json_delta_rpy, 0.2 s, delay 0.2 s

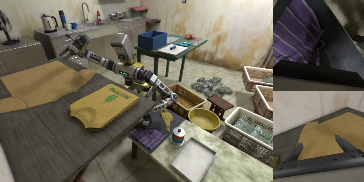R 515 -226 640, 81 -35 -46, -39 -92 1, 110. L 270 350 17, 0 0 -100, -93 -37 0, 12. Base. Camera 1018 773 1003, -68 -47 -56, -56 83 -2

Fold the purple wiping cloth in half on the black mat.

{"left": {"position": {"x": 2.3, "y": 1.1, "z": 0.0}, "grip": 0.00}}
